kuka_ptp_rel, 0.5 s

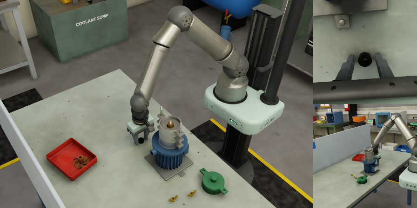R joints 30 41 24 110 -28 35 -75, 517 -95 14, 0 0 -100, 100 -6 0, 42. Torso joints 461. Base. Camera 1121 710 1117, -49 -57 -66, -76 65 1

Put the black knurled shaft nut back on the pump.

PTP_REL {A1 0.22, A2 -0.34, A3 0.28, A4 -0.06, A5 0.24, A6 0.48, A7 -0.22}
GRIP(0.0)
